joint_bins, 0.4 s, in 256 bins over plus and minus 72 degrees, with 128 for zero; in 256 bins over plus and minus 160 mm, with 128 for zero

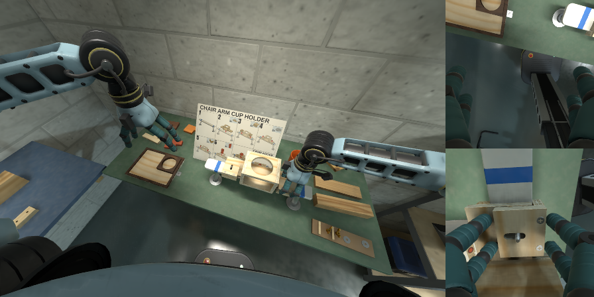R joints 91 59 -109 120 -99 74 77, 395 -211 174, 0 0 -100, -97 25 0, 59, tips 19 -38 133, 19 37 134, -19 38 133, -19 -35 133. L joints 123 65 -107 122 -71 94 -34, 387 239 373, 0 0 -100, 0 -100 0, 112, tips 19 66 131, 19 -66 131, -19 -66 131, -19 66 131. Torso joints 862. Base. Camera 127 9 696, 62 7 -78, 11 -99 0

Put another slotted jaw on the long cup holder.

128 128 128 129 128 128 128 254 128 121 126 128 140 126 128 140 126 128 114 125 128 129 128 129 128 128 128 255 128 128 128 128 128 128 128 128 128 128 128 128 128 128 128 128
